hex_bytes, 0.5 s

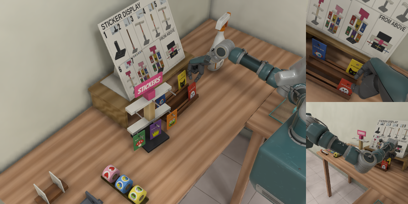R 185 1082 1202, -15 97 -19, -76 1 65, 4, tips 15 33 124, 16 61 125, 7 43 74, -10 40 66, -21 39 60. Base. Camera 1209, 0 72 70, 100 1 0

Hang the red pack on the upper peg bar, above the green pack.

7AC81283081A7E47F0F3B800800800800800800800800800800800800800800800800800800
